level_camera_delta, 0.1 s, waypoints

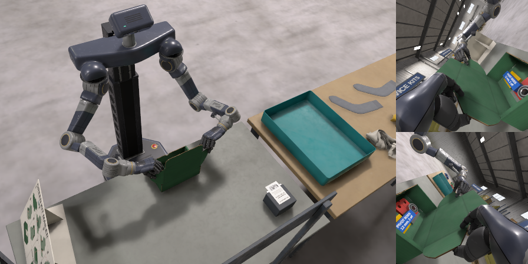R -65 1333 818, 61 79 -8, 71 -50 49, 21, tips 14 21 125, 15 72 125, 6 43 74, -10 40 67, -22 39 59. L 163 1332 964, -18 80 -58, 75 49 44, 22, tips 13 -21 124, 15 -72 125, 6 -44 75, -10 -40 66, -21 -39 60. Base. Camera 1528, 7 77 63, 100 -9 0

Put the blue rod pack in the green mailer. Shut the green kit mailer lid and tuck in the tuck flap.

R501501504504514502499t502500499i500500500m500500500r500500500l501499500 L496501500503486503499t502499500i500500500m499500500r500500500l501501500
